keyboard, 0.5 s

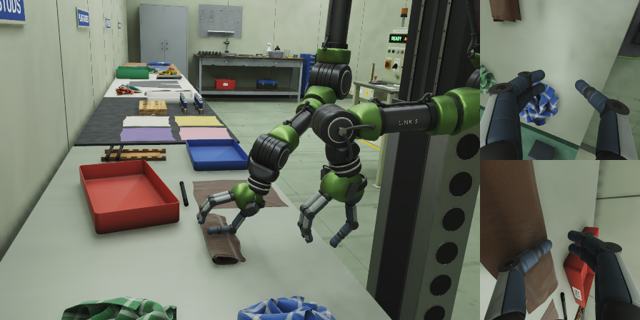R -62 451 953, -82 54 -18, -53 -84 -11, 24, tips 0 -21 145, 12 20 147, -12 20 147. L 184 394 789, -30 95 -6, 93 31 20, 47, tips 0 33 146, 12 -31 147, -12 -31 147. Base. Camera 1316, 1 29 96, 100 -4 0

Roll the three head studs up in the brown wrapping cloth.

R> a5 r5 w13 i3 e1 l4 z62 thumb 0 -25 -3 index 0 11 0 middle 0 11 0 L> a54 r1 w8 i1 z19
